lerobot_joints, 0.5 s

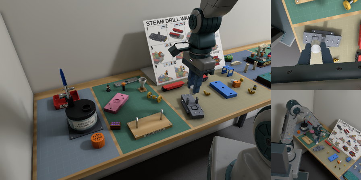R joints 61 10 5 134 -2 36 -93, 251 -285 914, 0 -1 -100, 63 -78 1, 22. Torso joints 478. Base. Camera 233 294 1267, 32 -77 -55, -93 -36 -3
{"j1.pos": 61.0, "j2.pos": 10.0, "j3.pos": 5.5, "j4.pos": 133.6, "j5.pos": -2.4, "j6.pos": 35.9, "j7.pos": -92.7, "grip.pos": 20, "t1.pos": 478.2, "forward.pos": 0.0, "left.pos": 0.0, "turn_left.pos": 0.0}

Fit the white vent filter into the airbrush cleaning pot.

{"j1.pos": 46.5, "j2.pos": 11.5, "j3.pos": 11.2, "j4.pos": 127.7, "j5.pos": -3.5, "j6.pos": 40.8, "j7.pos": -72.0, "grip.pos": 0, "t1.pos": 478.2, "forward.pos": 0.2, "left.pos": 0.0, "turn_left.pos": 0.0}
